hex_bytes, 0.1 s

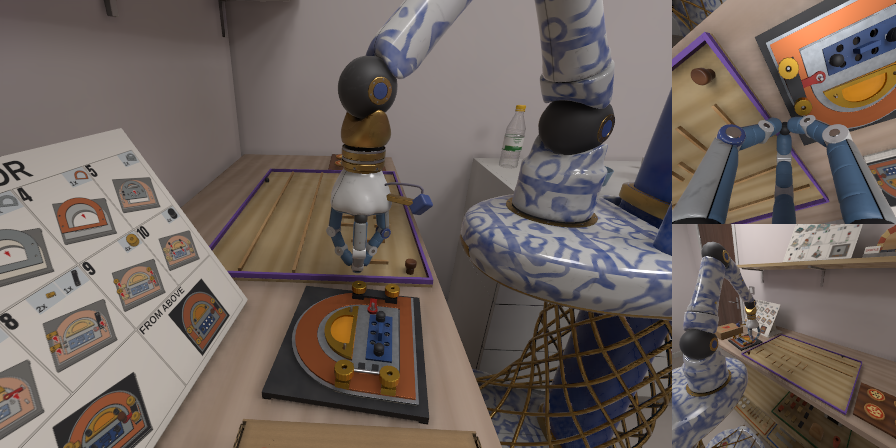R 36 282 472, -2 100 1, -89 -1 -46, 9, tips 0 -12 146, 11 6 146, -11 6 146. Base. Camera 348, 0 42 91, 100 -1 0

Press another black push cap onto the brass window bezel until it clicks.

8C7887812800800800FFF800800800800800800800800800800800800
